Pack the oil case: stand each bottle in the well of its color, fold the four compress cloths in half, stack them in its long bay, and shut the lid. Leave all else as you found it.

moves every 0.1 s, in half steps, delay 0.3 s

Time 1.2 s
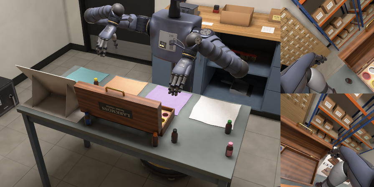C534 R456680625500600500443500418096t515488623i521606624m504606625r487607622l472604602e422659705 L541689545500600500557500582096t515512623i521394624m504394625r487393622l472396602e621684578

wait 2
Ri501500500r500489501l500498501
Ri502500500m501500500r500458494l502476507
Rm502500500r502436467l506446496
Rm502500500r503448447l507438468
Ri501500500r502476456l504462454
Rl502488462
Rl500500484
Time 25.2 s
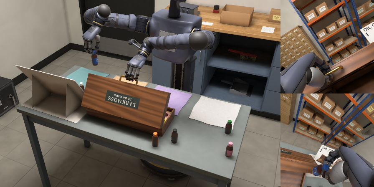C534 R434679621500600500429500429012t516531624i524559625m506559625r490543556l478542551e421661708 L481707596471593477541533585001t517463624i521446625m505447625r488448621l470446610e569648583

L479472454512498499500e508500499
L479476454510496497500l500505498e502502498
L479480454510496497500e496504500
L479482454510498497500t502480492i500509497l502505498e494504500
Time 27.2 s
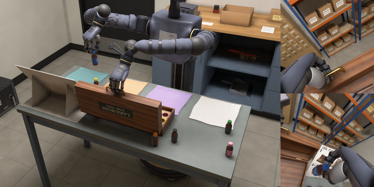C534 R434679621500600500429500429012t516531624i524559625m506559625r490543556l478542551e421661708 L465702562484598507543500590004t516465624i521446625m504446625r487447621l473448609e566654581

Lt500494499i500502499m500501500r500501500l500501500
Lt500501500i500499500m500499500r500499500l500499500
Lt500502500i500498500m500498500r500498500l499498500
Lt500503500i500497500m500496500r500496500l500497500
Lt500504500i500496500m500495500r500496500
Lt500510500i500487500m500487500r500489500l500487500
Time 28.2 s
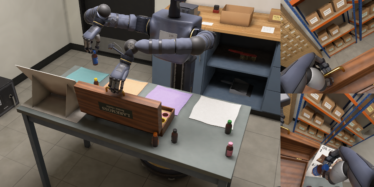C534 R434679622500600500429500429012t516531624i524559625m506559625r490543556l478542551e421661708 L465701562484598507542501591023t516474625i521436625m504436625r487438622l472438610e566654582

Ri499493498m499491496
hold
hold
L502494500
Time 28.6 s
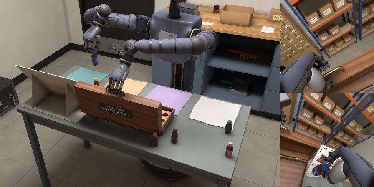C534 R434679622500600500429500429012t516531624i524559625m506559625r490543556l478542551e421661708 L465701562484598507542501591037t515479625i521428625m504427625r487427622l472426610e565654582

L502486500t500499500
L504476498
L504468498
L510458499
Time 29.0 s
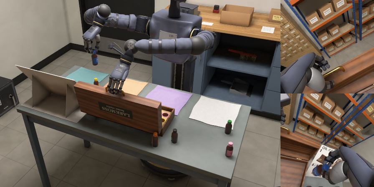C534 R434679622500600500429500429012t516532624i524559625m505558625r490543556l478542551e421661708 L465701562484598507542501591037t515479625i521427625m504427625r487427622l472426610e565654582

L518452499500498498500
L538458501500494498500e528472502
L558470504500490498500e546472497
L576484507500488496500
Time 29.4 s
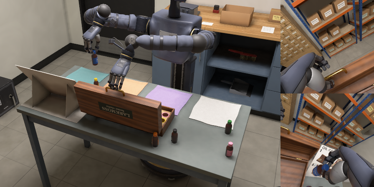C534 R434679622500600500429500429012t516532624i524559625m505558625r490543556l478542551e421661708 L467693561484598507542501591036t515478625i521427625m504427625r487427622l472426610e567652582

L587496510500486496500
R504502498 L591502511500484496500
R506504496 L591502511500484494500
R512506495500498500500 L589500510500484494500e568488501
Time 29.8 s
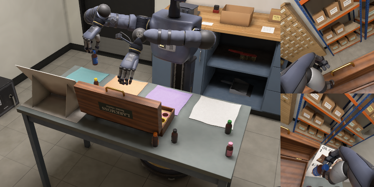C534 R434679622500600500429500429012t516532624i524559625m505558625r490543556l478542551e421661708 L480688563485599506535500594036t515478625i521427625m504427625r487427622l472426610e576647581

R517506493 L589502510500484494500
R523510492500496500500 L591502513500484496500
R527514488i499492497m500493496 L591502511500484496500
R533516484500496500500 L591502511500484494500
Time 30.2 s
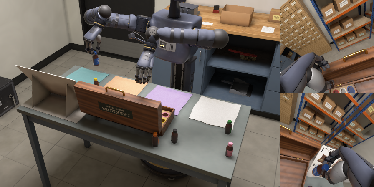C534 R436680621500600500430500429012t516532624i524559625m505558625r490543556l478542551e421661707 L500688565488599504523499597036t515478625i521427625m504427625r487427622l472426610e591645580

R537518483500494500500 L591502511502486494500
R543522481500494500500 L589504510502486494500e569504515
R550524477500494500500 L589502510500484494500
R554526476500492500500 L591502511500484494500
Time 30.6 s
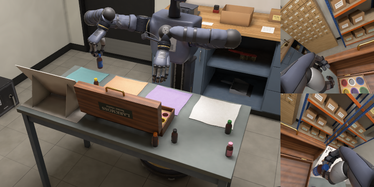C534 R442683618500600500432500427012t516531624i524558625m505558624r490543556l478542551e421662704 L520689567490599502512499599036t515478625i521427625m504427625r487427622l472426610e606646581

R558530474500492500500 L591502511500484494500
R562532470498492500500 L591502511500484496500
R562532470498490500500 L589502510500484496500
R562534468500490500500 L589502510500484494500
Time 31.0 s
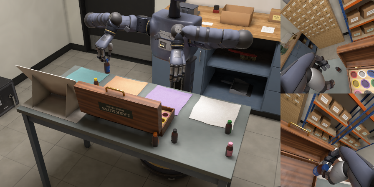C534 R453689613500600501436500423012t516531624i525558625m505558624r490543556l478542551e423662697 L540689569493600501500499600036t515478625i521427625m504427625r487427622l472426610e622648585

R561534466500492500500 L587502510500484494500
R559538464500492500500 L584502510500486494500
R555538462500492500500 L576502509500486496500
R553540460500492498500 L566500509500488496500
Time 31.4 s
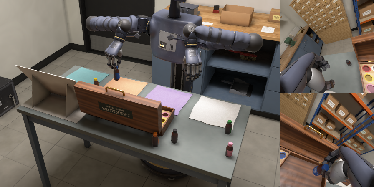C534 R466696606500600500442500419012t516531624i525558625m505558624r490543556l478542551e426664687 L559690572496600500488499599036t515478625i521427625m504427625r487427622l472426610e636655590

R549542459500492498500 L556500506500490496500
R545542455498492500500 L544502505500492496500
R543542453498492500500 L536500505500494498500
R539544453500492500500m500494498 L524500502500496498500
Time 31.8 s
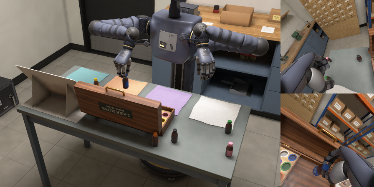C534 R478705598500600501446501416012t516531624i525558625m505558624r490543556l478542551e432667675 L575690574498600500478499598036t515478625i521427625m504427625r487427622l472426610e647663596

R538544451500492500500 L516500501
R536544450498492500500
R533544454498492500500
R529544460498494500500 L500500502
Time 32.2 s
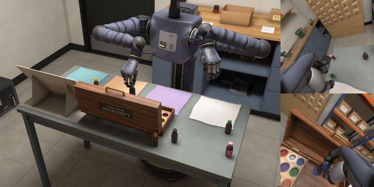C534 R487715587500600501452501412012t516532624i525558625m506559625r490543556l478542551e439671665 L582691574500600500474500597036t515478625i521427625m504427625r487427622l472426610e652668599

R524542466498496500500
R520540473500496500500
R514538479
R509536485
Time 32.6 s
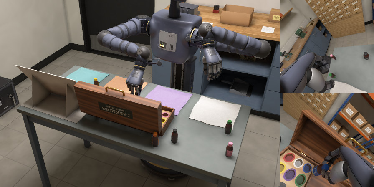C534 R494724578500600500456500410012t516532624i525558625m506559625r490543556l478542551e446676658 L583691574500600500475500597036t515478625i521427625m504427625r487427622l472426610e653668600

R505534488498500500500
R503526492
R502522496
R502514498
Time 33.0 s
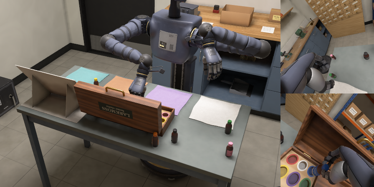C534 R497733573500600501458501409012t516532624i525558625m506559625r490543556l478542551e451681654 L583691574500600500474500597036t515478625i521427625m504427625r487427622l472426610e653668600

R500510498
hold
hold
hold
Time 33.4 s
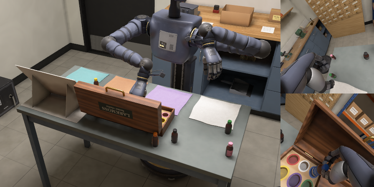C534 R498737572500600500458500409012t516532624i525558625m506559625r490543556l478542551e452683653 L583691574500600500475500597036t515478625i521427625m504427625r487427622l472426610e653668600

hold
hold
R498500500
Ri497491497m500493497
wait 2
R500502502
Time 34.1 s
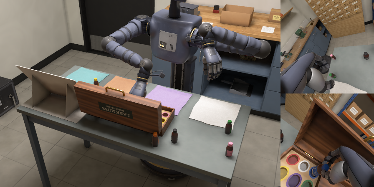C534 R497737572500600500458500409012t516532624i525558625m506559625r490543556l478542551e452684653 L583691574500600500475500597036t515478625i521427625m504427625r487427622l472426610e653668600

R500504502
R500510502
R500514500
R500516500
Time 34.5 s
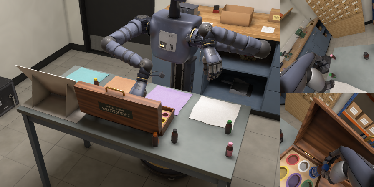C534 R497738572500600500458500409012t516532624i523559625m506559625r490543556l478542551e452684654 L583691574500600500475500597036t515478625i521427625m504427625r487427622l472426610e653668600

R500516500
R500518502
R500520502
R500518500
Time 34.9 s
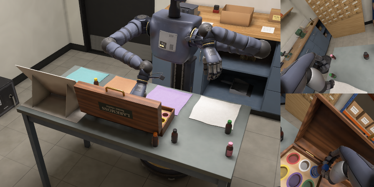C534 R497741572500600500458500409012t516532624i523559625m506559625r490543556l478542551e452685654 L583691574500600500475500597036t515478625i521427625m504427625r487427622l472426610e653668600

R500518500
R500516500
R500512500
R500508500
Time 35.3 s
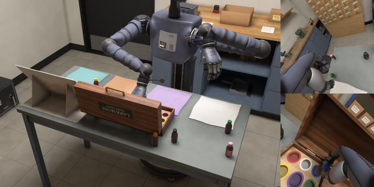C534 R497745572500600500458500409012t516532624i523559625m506559625r490543556l478542551e452687654 L583691574500600500475500597036t515478625i521427625m504427625r487427622l472426610e653668600

hold
R500502502
hold
hold
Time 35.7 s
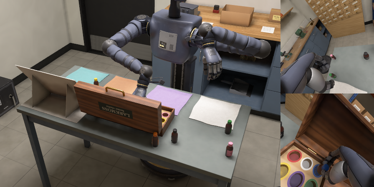C534 R497748572500600500458500409012t516532624i523559625m506559625r490543556l478542551e452689654 L583691574500600500475500597036t515478625i521427625m504427625r487427622l472426610e653668600

hold
Rt501508498i499495499m500497499
Rt499500500i500499500m500499500
Rt500498500i500501500m500501500
Rt500497500i500503500m500503500
Rt500497500i500504500m500504500
Rt500493500i500510500m500510500r500499502l500499501
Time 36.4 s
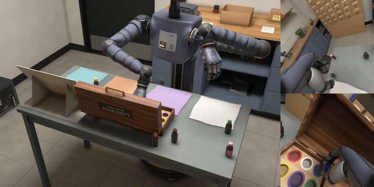C534 R497748572500600500458500409014t515531624i523559626m506559625r490543556l478542551e452689654 L583691574500600500475500597036t515478625i521427625m504427625r487427622l472426610e653668600

Rt500495500r500498505l501497503
Rt500497500r500499504l500499504
Rr500498506l500499503
Rr500499505l501500506
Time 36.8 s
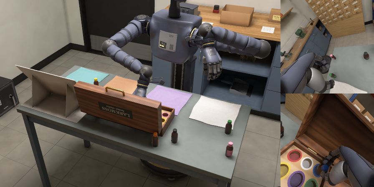C534 R497748572500600500458500409023t515526624i524564626m506564625r490543556l478542551e452689654 L583691574500600500475500597036t515478625i521427625m504427625r487427622l472426610e653668600

hold
Rr500500502
Rr500500502
hold
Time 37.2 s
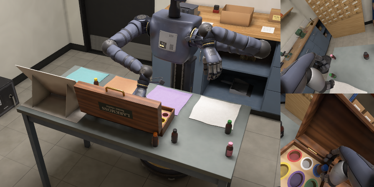C534 R497748572500600500458500409032t515523624i524570626m506570625r490541563l478539556e452689654 L583691574500600500475500597036t515478625i521427625m504427625r487427622l472426610e653668600

hold
R500492500m501500500
R500484500
R500472502
R500460506t500497500i500503500m500503500
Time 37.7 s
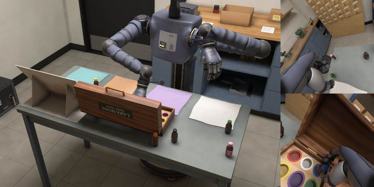C534 R497748572500600500458500409032t515523624i524570626m506570625r490541566l479539559e452689654 L583691574500600500475500597036t515478625i521427625m504427625r487427622l472426610e653668600

R493448514
R482446523
R463460541500504500500
R444478560500508500500
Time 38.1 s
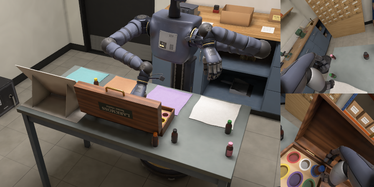C534 R497741573500600500458500409035t515522624i524572626m507571625r490541566l479539559e451686654 L583691574500600500475500597036t515478625i521427625m504427625r487427622l472426610e653668600

R433488571500508500500e437496562
R429494573502506500500e437502572 Le502496502
R429496573502506500500
R429494573502508500500
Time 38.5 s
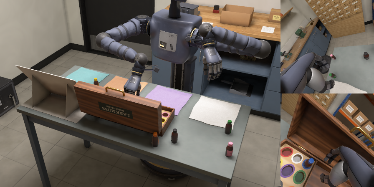C534 R488733583500600499454499411038t515520624i524573626m507573625r490541566l479539559e443681661 L583691574500600500475500597036t515478625i521427625m504427625r487427622l472426610e653669600

R428498575502508500500
R429494573500508500500
R429496573500508500500
R427496571502508500500
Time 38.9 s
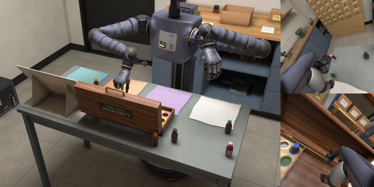C534 R473732599500600500450500414038t515520624i524573626m507573625r490541566l479539559e430681677 L583691574500600500475500597036t515478625i521427625m504427625r487427622l472426610e653668600

R425498569502508500500
R425500567500508500500
R423502567500508500500
R421504565502508500500
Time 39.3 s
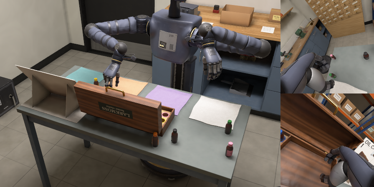C534 R457731615500600500444500417038t515520624i524573626m507573625r490541566l479539559e421680697 L582691574500600500475500597036t515478625i521427625m504427625r487427622l472426610e653668600

R419506562502508500500
R420506560500508500500
R418508558500508500500
R418508556500508500500
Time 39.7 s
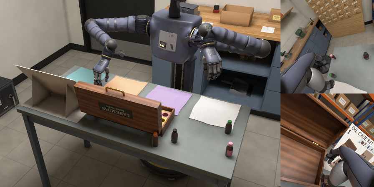C534 R440732629500600500440500420038t515520624i524573626m507573625r490541566l479539559e418680719 L582691574500600500475500597036t515478625i521427625m504427625r487427622l472426610e653668600

R422508555500508500500
R426508551500508500500
R430508547500508500500
R437508544500508500500
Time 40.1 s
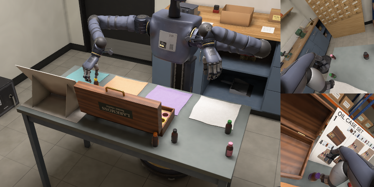C534 R422734641500600500435500424038t515520624i524573626m507573625r490541566l479539559e420681738 L583691574500600500475500597036t515478625i521427625m504427625r487427622l472426610e653668600

R445516538500506500500
R456526531500504500500
R468538522
R483542511500502500500
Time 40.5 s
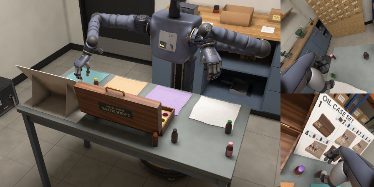C534 R408735651500600500431500428038t515520624i524573626m506573625r490541566l479539559e423680749 L583691574500600500475500597036t515478625i521427625m504427625r487427622l472426610e653668600

R494542504
R498536500
R500530500
R500524500
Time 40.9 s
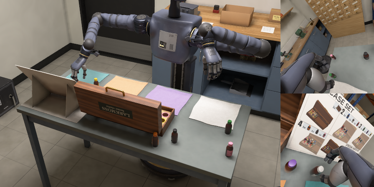C534 R402744655501600500430500429038t515520624i524573626m506573625r490541566l479539559e425681753 L582691574500600500475500597036t515478625i521427625m504427625r487427622l472426610e653668600

R502516500
R500510500
hold
hold
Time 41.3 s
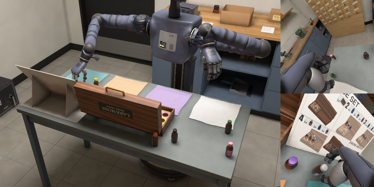C534 R402750655501600500430500429038t515520624i524573626m506573625r490541566l479539559e424683752 L582691574500600500475500597036t515478625i521427625m504427625r487427622l472426610e653668600

Rt500504500i500495500m500496500
Rt500505500i500494500m500495500
Ri500494500m500495500
Rt500504500i500494500m500495500
